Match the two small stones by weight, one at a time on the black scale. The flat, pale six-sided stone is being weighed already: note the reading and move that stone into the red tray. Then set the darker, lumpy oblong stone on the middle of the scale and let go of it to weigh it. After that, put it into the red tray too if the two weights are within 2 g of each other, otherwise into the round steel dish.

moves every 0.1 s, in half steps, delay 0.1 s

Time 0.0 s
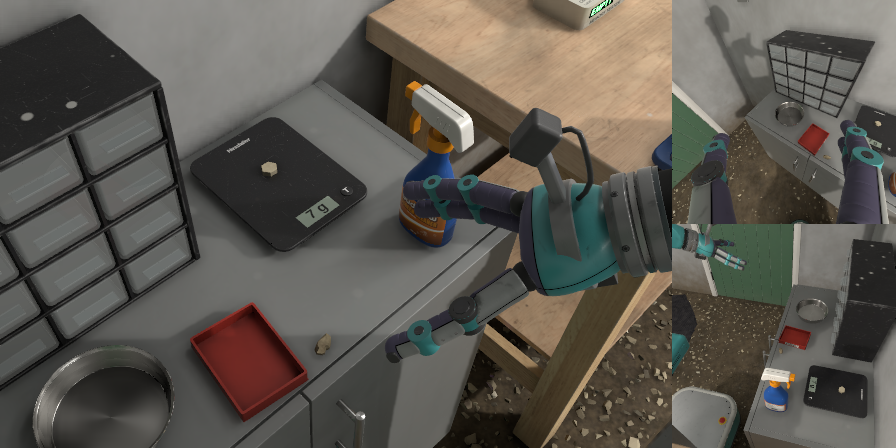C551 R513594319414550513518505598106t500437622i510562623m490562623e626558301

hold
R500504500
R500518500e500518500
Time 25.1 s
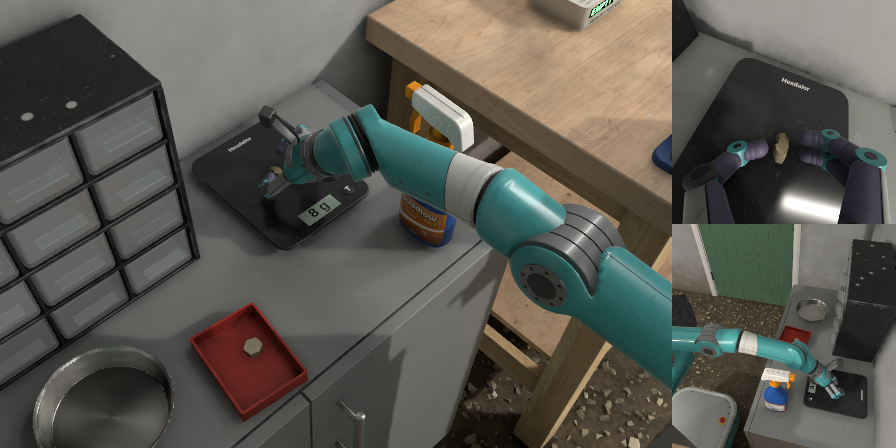C551 R479683427449570551548475584027t500478608i510520609m490520609e556639354

R498512501
hold
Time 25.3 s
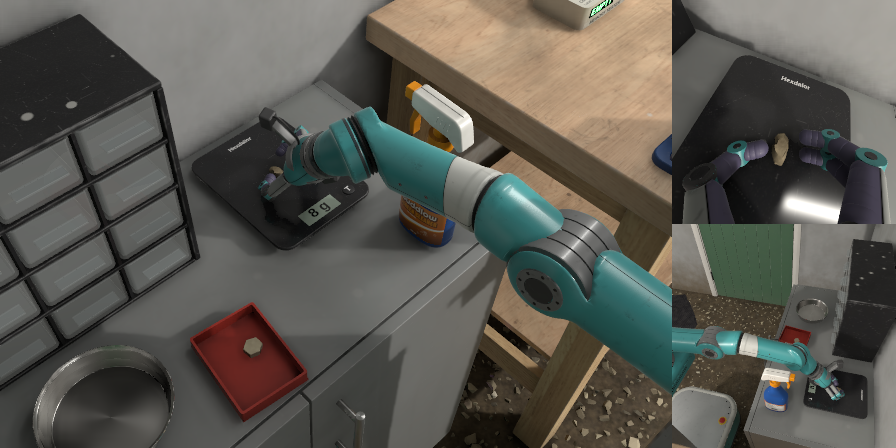C551 R479684427449570550548475584027t500478608i510520609m490520609e556641354

hold
R500504500t500506500i500496500m500496500
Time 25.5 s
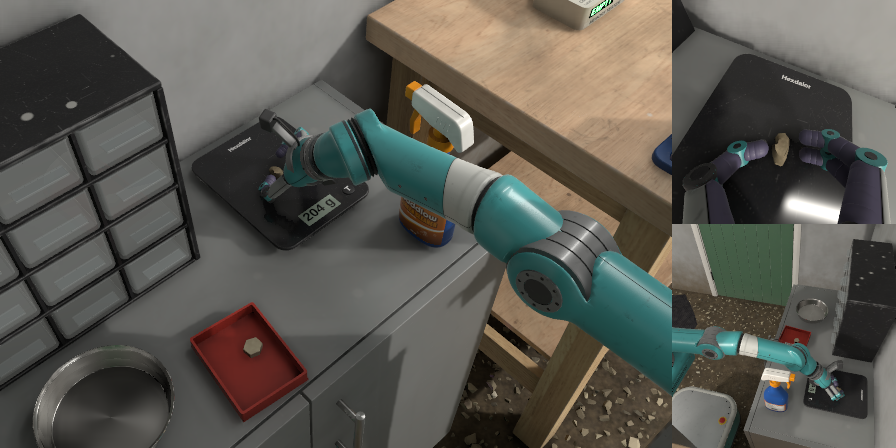C551 R479685427449570551548475584027t500479608i510520609m490520609e556641354

R500506500502500499500t500507500m500495500
Ri500495500m500495500
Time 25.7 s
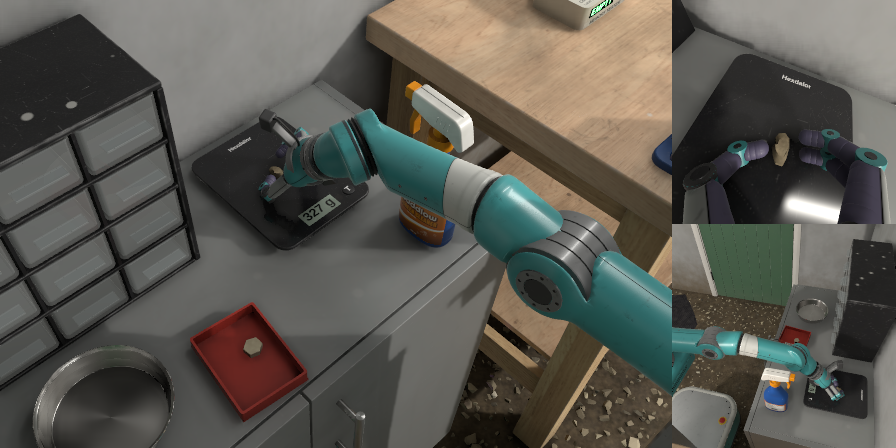C551 R479685427449570550548475584025t500480608i510519609m490520609e556641354

R498508501i500495500m500495500
R499508503i500495500m500495500
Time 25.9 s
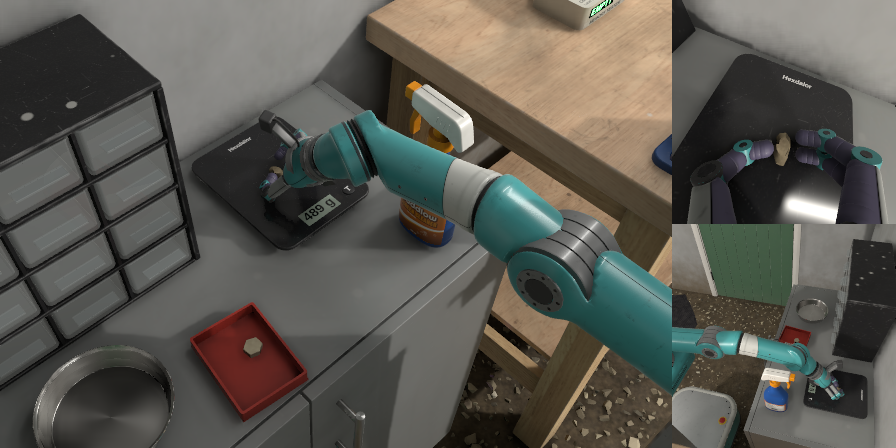C551 R479685427449569551548474584018t500484608i510516609m490516609e556641354

Rt500502500i500495500m500495500
Rt500503500i500495500m500495500
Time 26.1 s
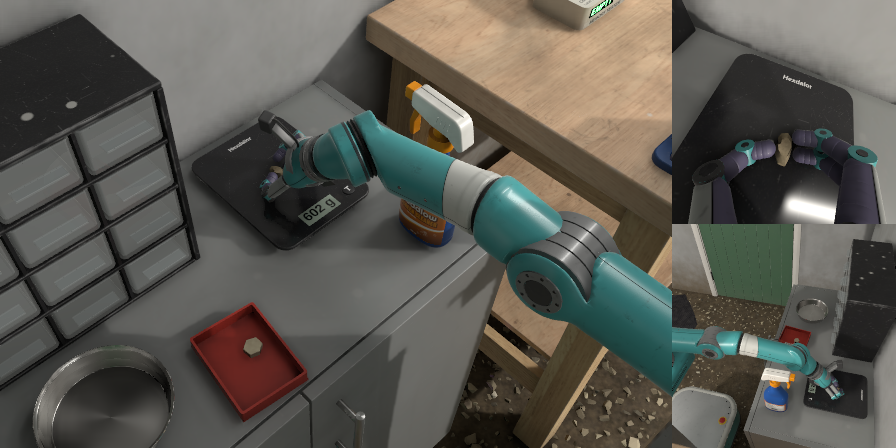C551 R478685427449569551548475584014t500485608i510513609m490513609e556641354

Rt500503500i500495500m500495500
Rt500499500i500495500m500500499
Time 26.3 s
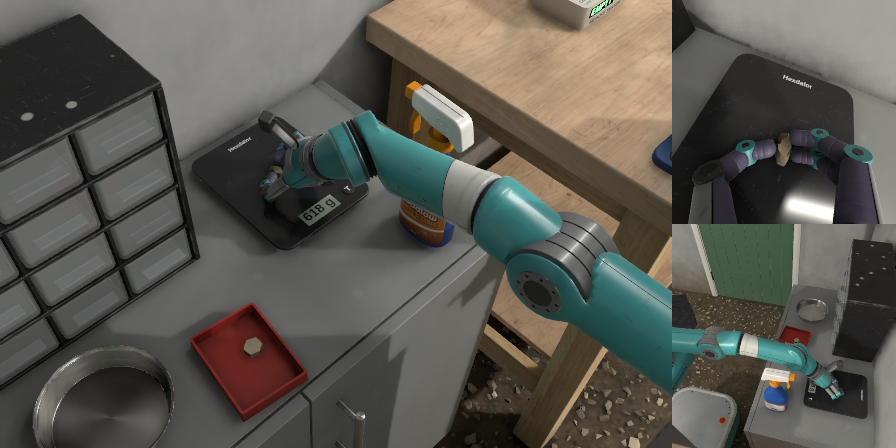C551 R478685427449569551548475584011t500486608i510510609m490511609e556642354

Ri500495500m500500499
Ri500495500
